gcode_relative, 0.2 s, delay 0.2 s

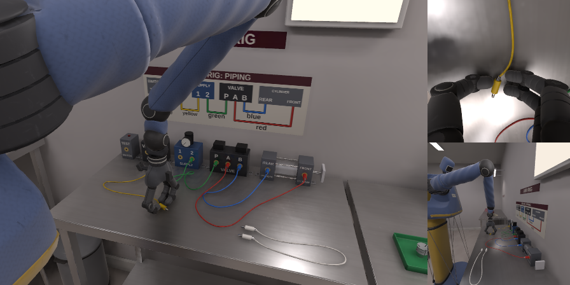R 598 -151 1, 0 1 -100, 97 -23 0, 19, tips 0 -21 157, 15 20 159, -15 20 158. Base. Camera -143 -530 636, 88 23 -43, 25 -97 1

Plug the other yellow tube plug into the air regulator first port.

G91 G1 X0.0 Y0.0 Z0.0 A0.0 B0.0 C0.0 S22.0
M100 (thumb) 0.0 -4.7 2.2
M100 (index) 0.0 4.5 1.7
M100 (middle) 0.0 4.4 1.7
